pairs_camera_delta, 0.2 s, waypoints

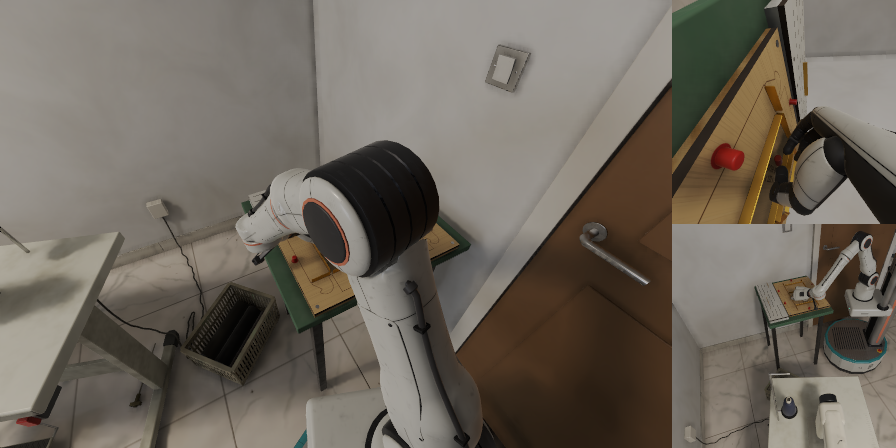R 2 32 855, 77 38 51, -12 -70 71, 11, tips 24 43 154, 25 90 156, 9 62 105, -14 57 94, -31 55 84. Base. Head -8 45. Camera 1459, 0 -71 -71

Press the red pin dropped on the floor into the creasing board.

position x=+0 y=+3 z=+3 rotation rx=-0.1 ry=-0.1 rz=+0.1 grip=-1 thumb thumb_x=+0 thumb_y=-1 thumb_z=+0 index index_x=-1 index_y=+0 index_z=+0 middle middle_x=+1 middle_y=+1 middle_z=-1 ring ring_x=+0 ring_y=+0 ring_z=-1 little little_x=+0 little_y=+0 little_z=+0 | base forward=+0 left=+0 turn_left=+0.0 | head pan=-0.1 tilt=+0.0
